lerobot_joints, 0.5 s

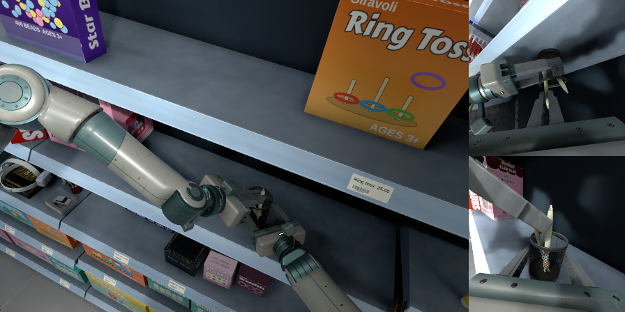R joints -67 118 38 105 68 19 -158, 710 -292 53, 68 68 -26, 71 -71 0, 79. L joints 120 -14 -117 90 -131 49 -74, 672 -301 138, 75 -42 -51, 49 87 -1, 9. Torso joints 874. Camera 171 -382 752, 69 23 -69, 40 -91 11
{"right_j1.pos": -66.8, "right_j2.pos": 117.8, "right_j3.pos": 38.3, "right_j4.pos": 104.6, "right_j5.pos": 67.7, "right_j6.pos": 19.0, "right_j7.pos": -157.9, "right_grip.pos": 62, "left_j1.pos": 119.5, "left_j2.pos": -13.6, "left_j3.pos": -117.3, "left_j4.pos": 90.3, "left_j5.pos": -130.6, "left_j6.pos": 49.2, "left_j7.pos": -73.7, "left_grip.pos": 7, "t1.pos": 873.8}

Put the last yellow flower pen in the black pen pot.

{"right_j1.pos": -66.9, "right_j2.pos": 117.9, "right_j3.pos": 38.2, "right_j4.pos": 104.4, "right_j5.pos": 67.6, "right_j6.pos": 19.1, "right_j7.pos": -157.6, "right_grip.pos": 55, "left_j1.pos": 119.0, "left_j2.pos": -14.1, "left_j3.pos": -117.3, "left_j4.pos": 88.4, "left_j5.pos": -127.3, "left_j6.pos": 47.4, "left_j7.pos": -78.2, "left_grip.pos": 22, "t1.pos": 874.3}
